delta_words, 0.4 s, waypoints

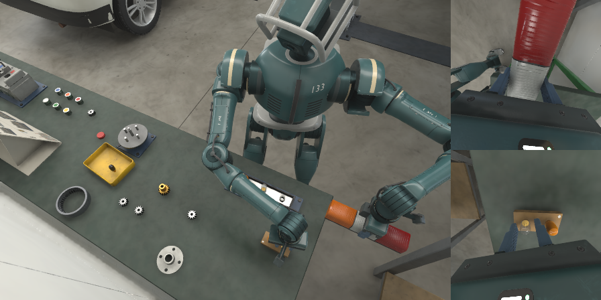R 140 936 218, 1 100 0, -97 1 24, 35. L 383 850 254, 0 100 2, -49 1 -87, 57. Base. Camera 975, -5 84 54, 100 6 0

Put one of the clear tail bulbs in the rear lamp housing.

R right 0 tipaway 0 close 6 L right 0 close 10 B500500500
